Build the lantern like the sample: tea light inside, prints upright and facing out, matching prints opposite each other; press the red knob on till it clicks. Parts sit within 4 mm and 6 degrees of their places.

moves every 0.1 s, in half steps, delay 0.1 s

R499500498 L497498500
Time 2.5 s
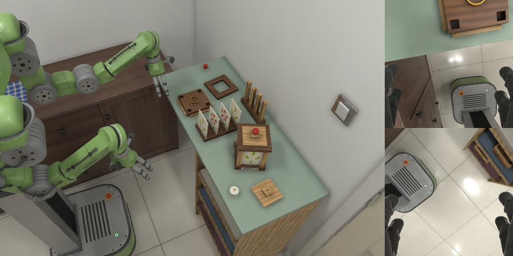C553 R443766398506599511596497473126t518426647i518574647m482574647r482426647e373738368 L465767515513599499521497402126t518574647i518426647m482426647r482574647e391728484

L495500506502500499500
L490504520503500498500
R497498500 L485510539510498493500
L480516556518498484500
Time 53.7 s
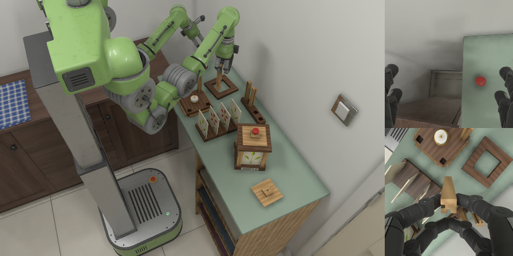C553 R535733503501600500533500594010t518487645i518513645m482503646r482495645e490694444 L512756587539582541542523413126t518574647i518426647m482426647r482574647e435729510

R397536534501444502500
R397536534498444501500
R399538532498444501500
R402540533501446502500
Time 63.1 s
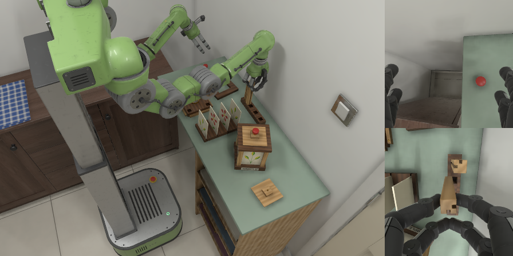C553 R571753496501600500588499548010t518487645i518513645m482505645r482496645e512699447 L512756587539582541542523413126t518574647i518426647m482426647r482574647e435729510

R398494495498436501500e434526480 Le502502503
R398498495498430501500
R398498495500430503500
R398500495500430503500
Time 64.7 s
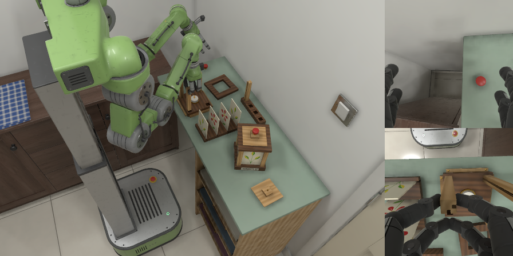C553 R503756495500600500460500591010t518487645i518513645m482505645r482496645e470713427 L512756587539582541542523413126t518574647i518426647m482426647r482574647e435729510

hold
R502500499
R503502500
R503504500500502500500
R500504500
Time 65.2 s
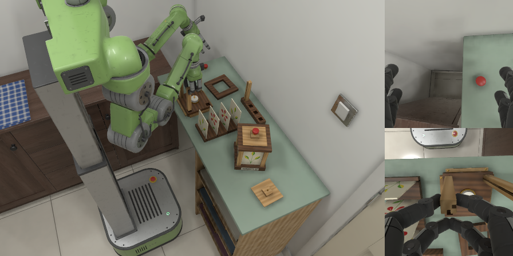C553 R503756495500600500460500592010t518487645i518513645m482505645r482496645e470713428 L512756587539582541542523413126t518574647i518426647m482426647r482574647e435729510

R499508498
R498510497
R498512497
R498514497
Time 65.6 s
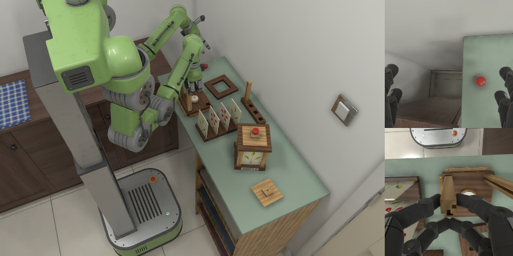C553 R503758495500600500460500592010t518487645i518513645m482505645r482496645e470714428 L512756587539582541542523413126t518574647i518426647m482426647r482574647e435729510

R500516497
R500516497
R500516497
R498514497
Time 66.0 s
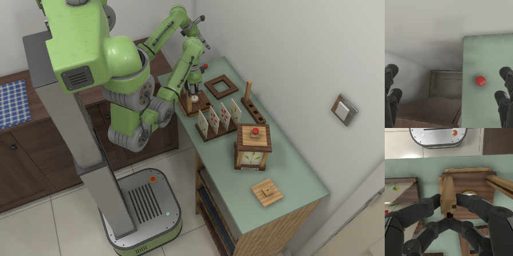C553 R503761495500600500460500592010t518487645i518513645m482505645r482496645e470716428 L512756587539582541542523413126t518574647i518426647m482426647r482574647e435729510

R498508497
hold
Rt500535477
hold
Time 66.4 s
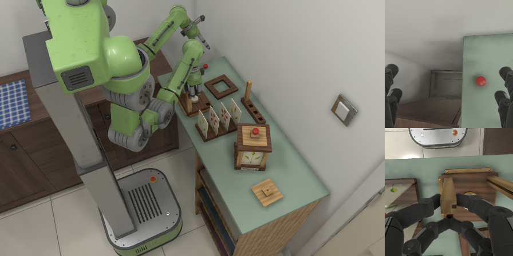C553 R503763495500600500461500592010t518487645i518513645m482505645r482496645e470717427 L512756587539582541542523413126t518574647i518426647m482426647r482574647e435729510

Rt500528484i500459473m500462471r500539470
Rt500510496i500484494m500485493r500515493
Rt500499500i500500501m500500501r500500501
Rt500499500i500501500m500501500r500499500
Rt500499499i500501499m500501499r500499499
Rt500499499i500501499m500501498r500499498
Rt500495500i500505499m500506499r500494499
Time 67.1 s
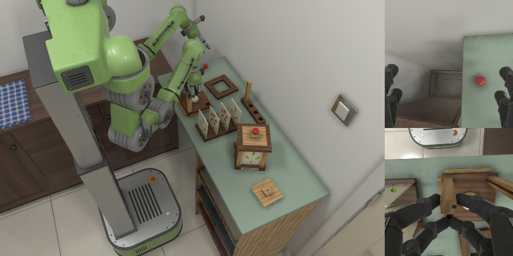C553 R503763495500600500461500592015t518484645i518516646m482507646r482493646e470717427 L512756587539582541542523413126t518574647i518426647m482426647r482574647e435729510

Rt500486501i500513500m500517501r500482500
Rt500488501i500511501m500517502
Rt500494501i500506501r500487501
R499496498t500501501r500494501
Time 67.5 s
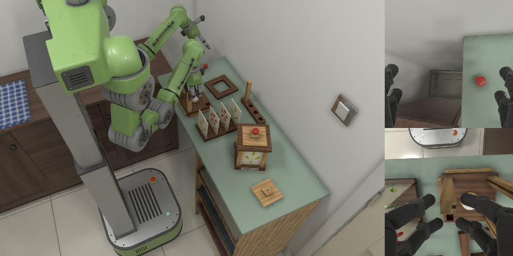C553 R503763495500600500461500592036t518473646i518525646m482520646r482480646e470717427 L512756587539582541542523413126t518574647i518426647m482426647r482574647e435729510

R499484498
R500468497
R500454497m500501500r500499500
R507450500
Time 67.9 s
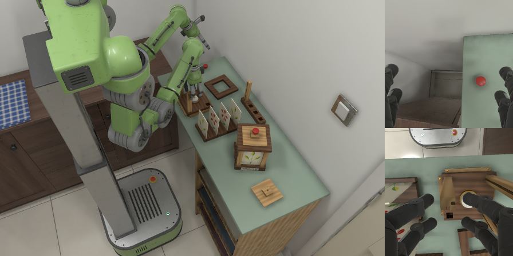C553 R503760495500600500460500592036t518474647i518526646m482525647r482475647e470716428 L512756587539582541542523413126t518574647i518426647m482426647r482574647e435729510

R535456506500500497500
R567468514501500494500
R593482519504500492500
R603494522505500491500
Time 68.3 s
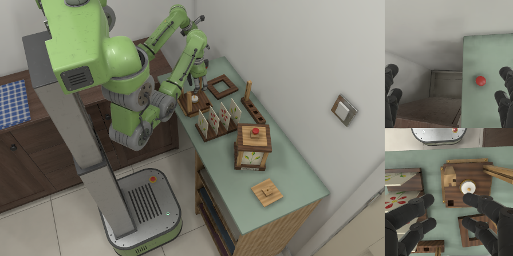C553 R510752497502600501460500592036t518474647i518526646m482526647r482474647e474711431 L512756587539582541542523413126t518574647i518426647m482426647r482574647e435729510

R605498522506500488500
R605498522505498486500
R604498521506498488500
R605498522507500487500
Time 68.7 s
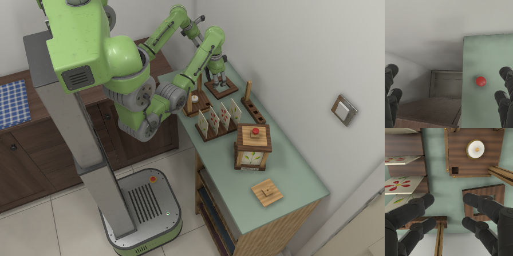C553 R532751502508600503460500592036t518474647i518526646m482526647r482474647e484709439 L512756587539582541542523413126t518574647i518426647m482426647r482574647e435729510

R605498522507500487500
R605498522507500487500
R605500522507500487500
R603502522506500488500
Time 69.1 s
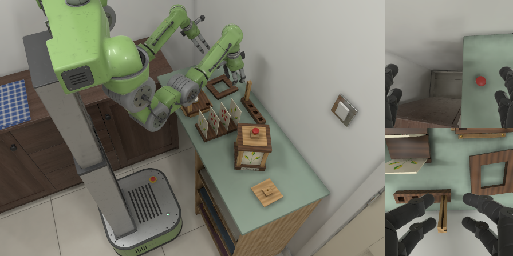C553 R554751507516598507460500592036t518474647i518526646m482526647r482474647e495705446 L512756587539582541542523413126t518574647i518426647m482426647r482574647e435729510

R585512518505500491500
R561522514
R532534506
R510538500
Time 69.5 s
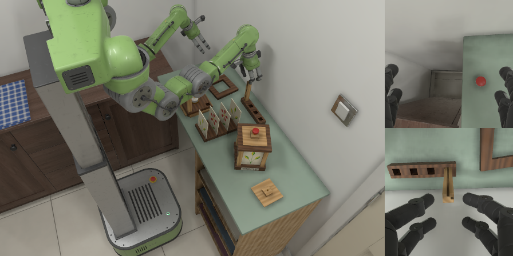C553 R572753512521597509460500592036t518474647i518526646m482526647r482474647e505700451 L512756587539582541542523413126t518574647i518426647m482426647r482574647e435729510

R498542497
R498534497
R498520497
hold
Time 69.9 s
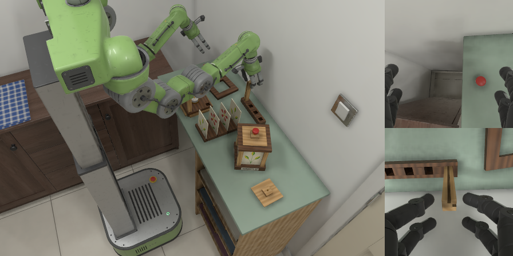C553 R574761512522597510460500592036t518474647i518526646m482526647r482474647e506701451 L512756587539582541542523413126t518574647i518426647m482426647r482574647e435729510

hold
hold
R500498500499498498500t500504500i500498500m500497500r500503500
R501498502t500506500i500495500m500495500r500505500
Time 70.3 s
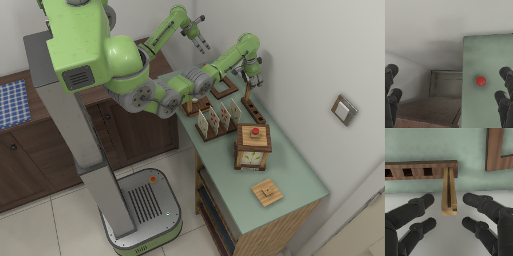C553 R574762512522597510460500591036t518474647i518526646m482526647r482474647e506702451 L512756587539582541542523413126t518574647i518426647m482426647r482574647e435729510

Rm500495500r500505500
Rt500506500i500495500m500495500r500505500
Rt500506500i500495500m500495500r500505500
Rt500506500m500495500r500505500
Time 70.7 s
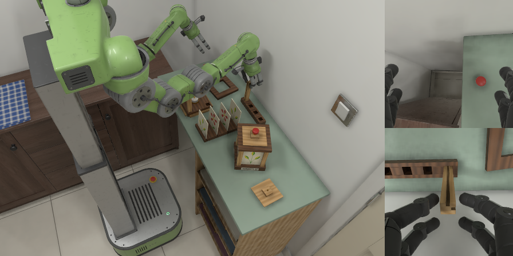C553 R574762513522597510459500591023t518481647i518521646m482520647r482480647e506701451 L512756587539582541542523413126t518574647i518426647m482426647r482574647e435729510

Rt500506500i500495500m500495500r500505500
Rt500506500i500495500m500495500r500505500
Rt500501500i500500501m500495500r500505500
Ri500500499m500495500r500505500
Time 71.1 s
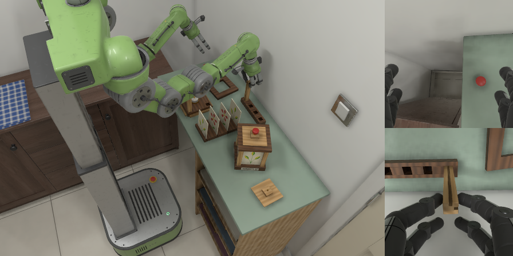C553 R574762513522597510459500591015t518487648i518518647m482514647r482485647e506701451 L512756587539582541542523413126t518574647i518426647m482426647r482574647e435729510

Ri500500499m500495500r500505500
Rm500494500r500505500
Rm500494500r500505500
Rm500495500r500506500
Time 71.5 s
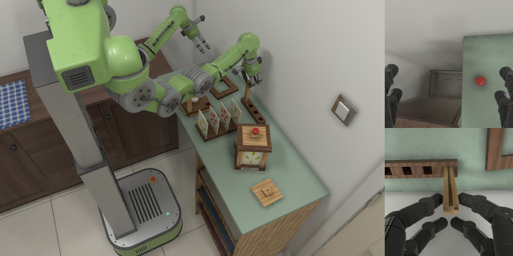C553 R574762513522597510459500591016t518486647i518519647m482509647r482491647e506701451 L512756587539582541542523413126t518574647i518426647m482426647r482574647e435729510

Rt500516493i500479491m500480489r500520489
Rt500530483i500460476m500463472r500537472
Rt500539472i500449460m500453454r500547454
R499496496t500537473i500450461m500454456r500545456
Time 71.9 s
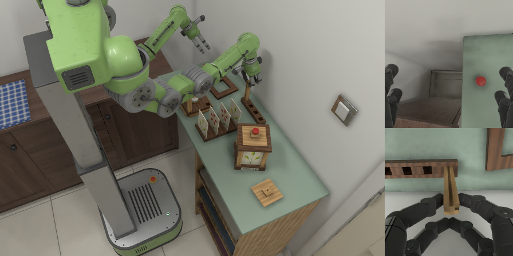C553 R574762513522597510459500591011t518489646i518517646m482505646r482495645e506701451 L512756587539582541542523413126t518574647i518426647m482426647r482574647e435729510

R498482497i500449460r500546457
R498466497
R491452495t500536475i500449461r500545458
R480448493
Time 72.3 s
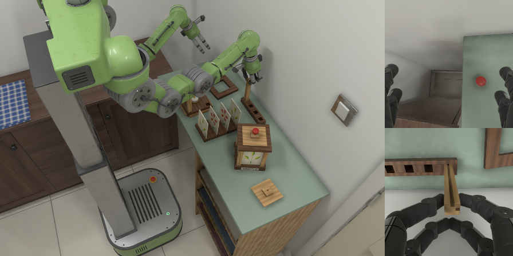C553 R574758513523597510459500591010t518490645i518517645m482504645r482496645e506701451 L512756587539582541542523413126t518574647i518426647m482426647r482574647e435729510

R446460489
R412474484
R390488478
R385494478
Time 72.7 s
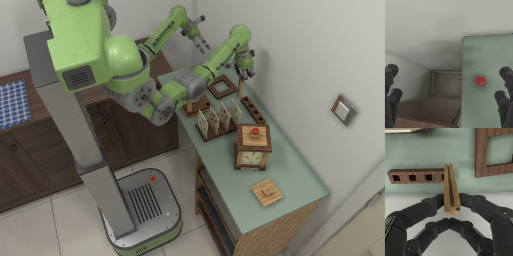C553 R562751511523597510459500591010t518490645i518517645m482504645r482496645e499705448 L512756587539582541542523412126t518574647i518426647m482426647r482574647e435729510

R382498477
R385500478
R391504480
R401510483500502503500
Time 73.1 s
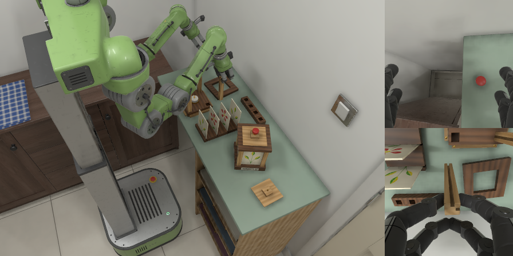C553 R538750507523597510459500591010t518490645i518517645m482504645r482496645e484713440 L512756587539582541542523412126t518574647i518426647m482426647r482574647e435729510

R429520486
R460526490
R484520495
hold
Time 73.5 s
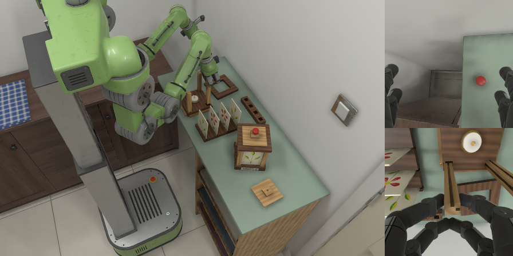C553 R526754505522597510460500591010t518490645i518517645m482504645r482496645e476718435 L512756587539582541542523413126t518574647i518426647m482426647r482574647e435729510

hold
hold
R502500496501498502500
R505500494504498502500
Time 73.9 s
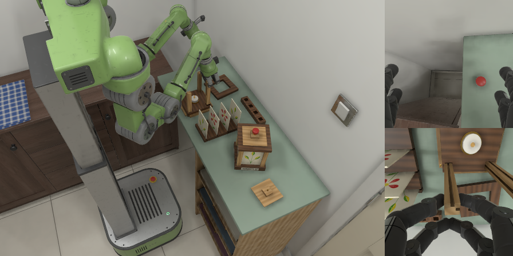C553 R525755505522597510459500591010t518490645i518517645m482504645r482496645e476719434 L512756587539582541542523412126t518574647i518426647m482426647r482574647e435729510

R504502495
R501504494501500502500
R500508497
R500510497
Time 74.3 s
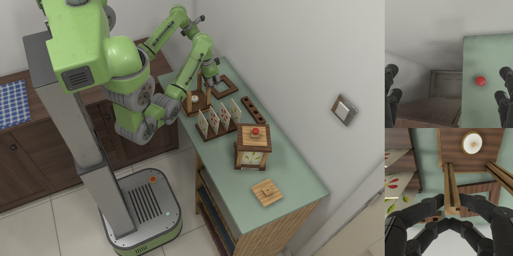C553 R526756504521597512459498591010t518490645i518517645m482504645r482496645e476719434 L512756587539582541542523413126t518574647i518426647m482426647r482574647e435729510

R499512498
R498514497
R498514497
R499516496
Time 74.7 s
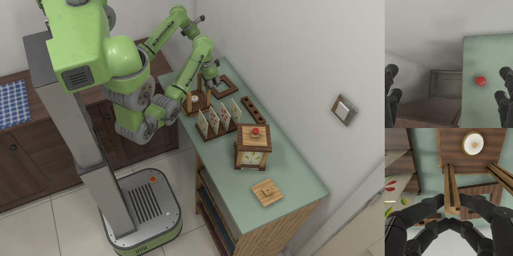C553 R526759504520597511459498591010t518490645i518517645m482504645r482496645e476720433 L512756587539582541542523413126t518574647i518426647m482426647r482574647e435729510

R500516497
R499516496
hold
hold
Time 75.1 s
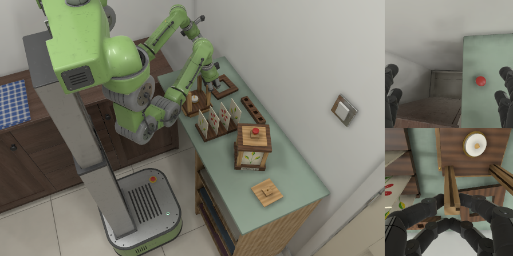C553 R526762504521597512459498591010t518491645i518517645m482504645r482496645e476722433 L512756587539582541542523413126t518574647i518426647m482426647r482574647e435729510

hold
R499500498
Rt500528483i500458473m500462470r500538471
Rt500510496i500483494m500485493r500515493
Rt500499500i500500501m500500501r500500501
Rt500499500i500501500m500501500r500499500
Rt500499499i500502500m500501499r500499499
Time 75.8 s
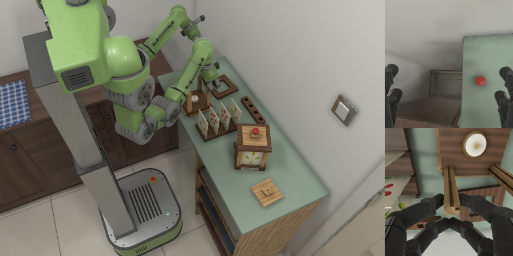C553 R526762504520597512459498591012t518489646i518518646m482506646r482494646e476722433 L512756587539582541542523413126t518574647i518426647m482426647r482574647e435729510

Rt500499499i500501499m500501498r500499498
Rt500495500i500505500m500506500r500494500
Rt500488501i500511500m500515501r500485501
Ri500510500m500515501
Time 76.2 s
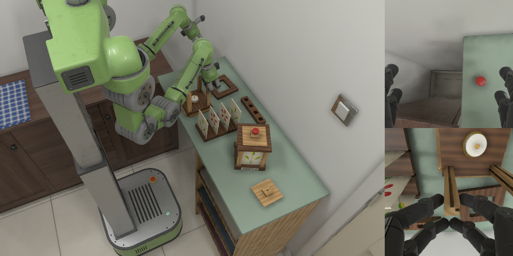C553 R526762504520597512459498591018t518486645i518520646m482508645r482492645e476722433 L512756587539582541542523413126t518574647i518426647m482426647r482574647e435729510

Rt500494500i500505500r500489500
Rt500499500i500499500r500495500
Ri500496500
R499496496i500495500 L497498500
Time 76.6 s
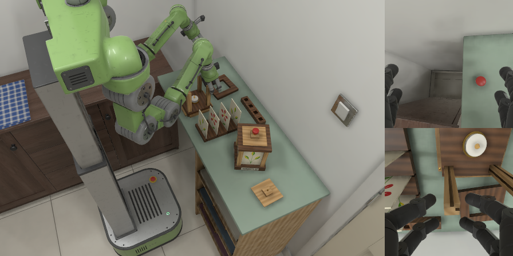C553 R526762504521597512459498591036t518476646i518529646m482523646r482478646e476722433 L512756587539582541542523413126t518574647i518426647m482426647r482574647e435729510

R499486496 L489498506
R499472498 L477500515501498502500
R499456498r500499500 L459502529505496506500
R502450496500496497500 L443502541507496510500
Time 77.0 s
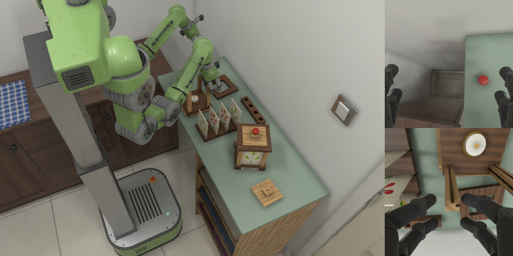C553 R526759504521597512459498591031t518477646i518524646m482523646r482477646e476721433 L510756589539582541543524413126t518574647i518426647m482426647r482574647e434729510

R518454491497480490500 L437502546507494510500
R536466488492464483500 L440504546506494508500
R548478483492450476500 L452504537505496506500
R554486481494444472500 L467500523
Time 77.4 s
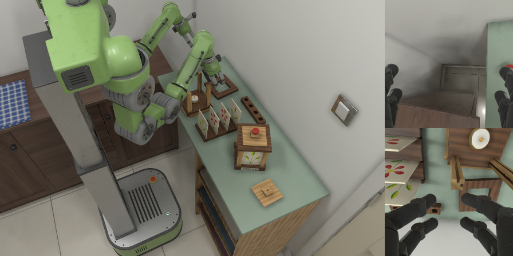C553 R530751503525596512447503585031t518477646i518524646m482523646r482477646e477718434 L498757598532583546544530415126t518574647i518426647m482426647r482574647e432730512

R557492479497442470500 L485498509
R557494479501442469500 L494498499503500500500
R557496476506444468500 L499498496
R556496477508448471500
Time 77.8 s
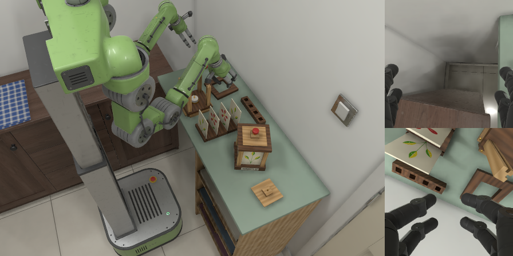C553 R542748500537590523420519557031t518477646i518524646m482523646r482476646e476721428 L494758602531582548544532416126t518574647i518426647m482426647r482574647e431730513

R547496482507462480500
R536496488506480488500 L499498498
R520496493504492495500
hold
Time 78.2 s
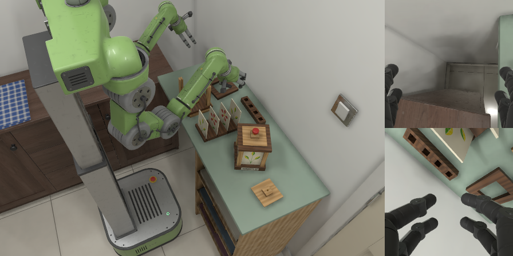C553 R552748497542583538411529534031t518477646i518524646m482523646r482476646e476724422 L494757602531582548544532416126t518574647i518426647m482426647r482574647e431730512

hold
hold
B500499500
B496492497
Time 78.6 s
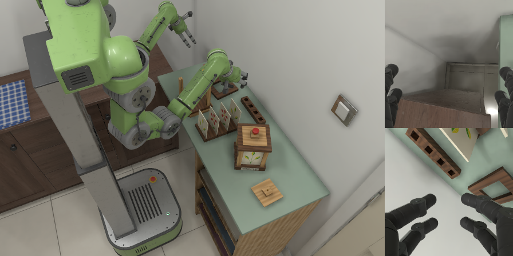C553 R553748497542582539411530533031t518477646i518524646m482523646r482476646e477724421 L494758602531582548544532416126t518574647i518426647m482426647r482574647e431730512

B488479493
B481467490
B479463489
R498494481 B483470490
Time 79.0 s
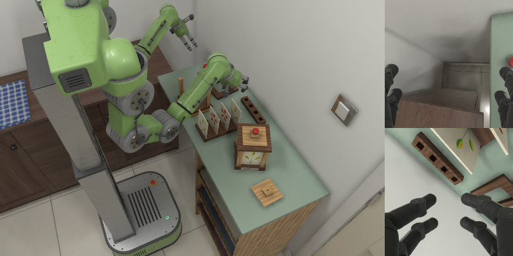C553 R554748489542583537411530535031t518477646i518524646m482523646r482476646e475725412 L496759594531583547543532415126t518574647i518426647m482426647r482574647e432730504

B491484495
hold
hold
hold
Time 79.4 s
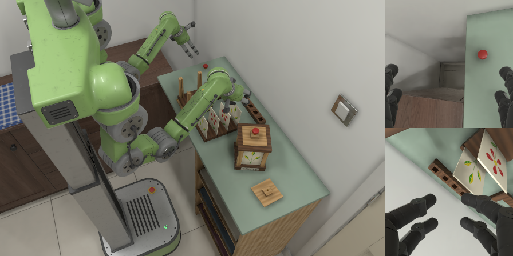C553 R553747471543582538412529537031t518477646i518524646m482523646r482476646e475724402 L498755578532581548541534415126t518574647i518426647m482426647r482574647e432730494

hold
hold
hold
hold
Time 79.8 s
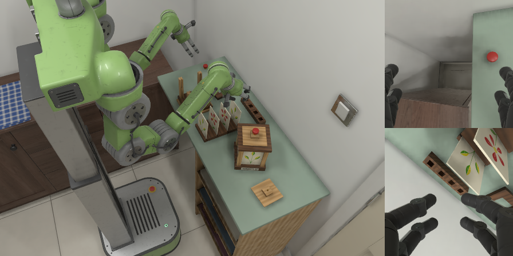C553 R554748478543582537412530536031t518477646i518524646m482523646r482476646e475724403 L498759584532582546541532415126t518574647i518426647m482426647r482574647e432730495

hold
hold
hold
R483504498498496501500t500504500i500496500m500496500r500504500
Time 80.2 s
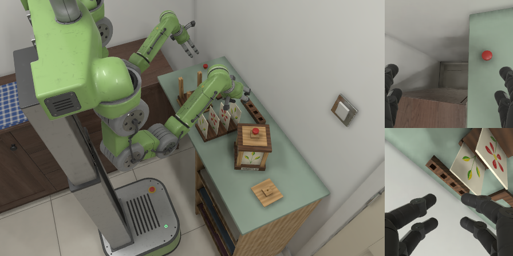C553 R554747475543582537412530537031t518477646i518524646m482523646r482476646e475724402 L498757581532582547541533415126t518574647i518426647m482426647r482574647e432730495

R466506488496490505500
R455508481495480509500r500504500
R454506480491472515500t500503499i500496499m500495499r500505499
R454510483488468517500t500510497i500486496m500485495r500514495
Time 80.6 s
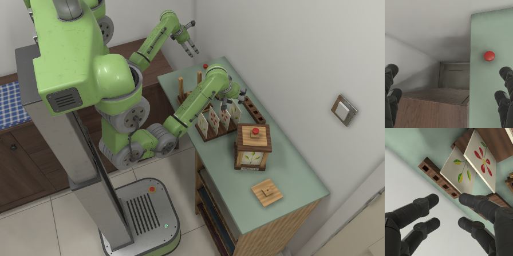C553 R548749474538584538409528529024t518480646i518520646m482520646r482480646e473725401 L498758582532582547541532415126t518574647i518426647m482426647r482574647e432730495

R456510489485468517500t500501500i500499500m500498500r500502500
R455514491485468517500t500498501m500504501r500497501
R454512490484470515500i500506503r500493503
R453512485484470515500
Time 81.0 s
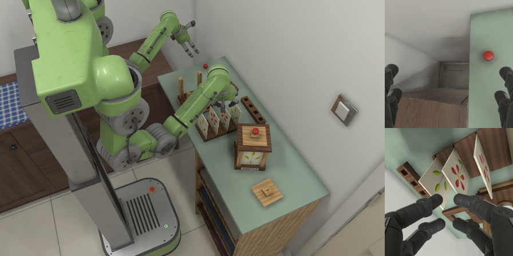C553 R539752472519591536402519506016t518484646i518516645m482514645r482485645e473722400 L498757582532582547541532415126t518574647i518426647m482426647r482574647e432730495

R452510484484468515500
R452510484483468513500
R452512487483468513500
R453516488480470513500
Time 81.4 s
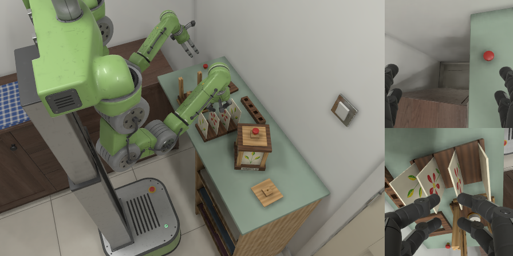C553 R529754469503596527402508482021t518482646i518519647m482519646r482482647e474719401 L498757582532582547541532415126t518574647i518426647m482426647r482574647e432730495

R453518488480472513500
R456526489483476508500
R460534488488482507500
R473542491492490503500
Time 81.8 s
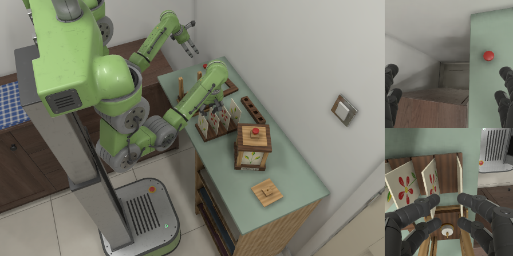C553 R519759466491599514407497463021t518482646i518519647m482519646r482482647e473716403 L498758582532582547541532415126t518574647i518426647m482426647r482574647e432730495

R489544496
R499542498
R500534497
R500518497
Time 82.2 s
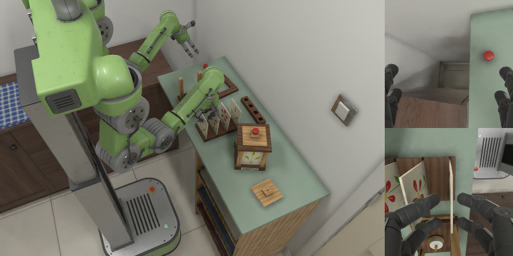C553 R516768465489599509409494459021t518482646i518519647m482519646r482482647e472719403 L498757582532582547541532415126t518574647i518426647m482426647r482574647e432730495

hold
hold
R498500497
R498498497
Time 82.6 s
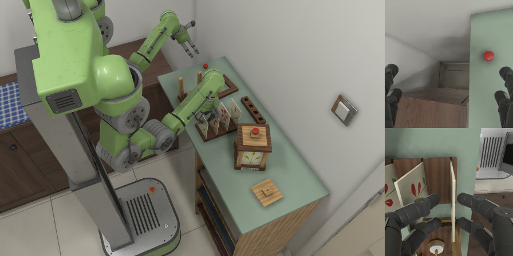C553 R516770465489599510409494459021t518482646i518519647m482519646r482482647e472720402 L498758582532582547541532415126t518574647i518426647m482426647r482574647e432730495

R500488497
R500474497
R499464498
R498462497
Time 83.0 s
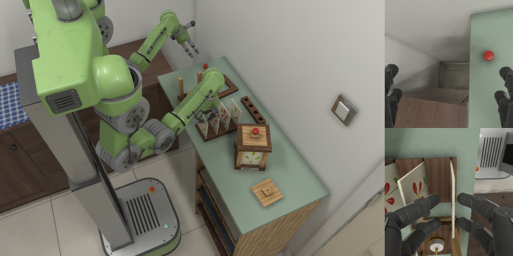C553 R516768465489599510409494459021t518482646i518519647m482519646r482482647e472719402 L498757582532582547541532415126t518574647i518426647m482426647r482574647e432730495

R499464498
R499470498
R499480498
hold
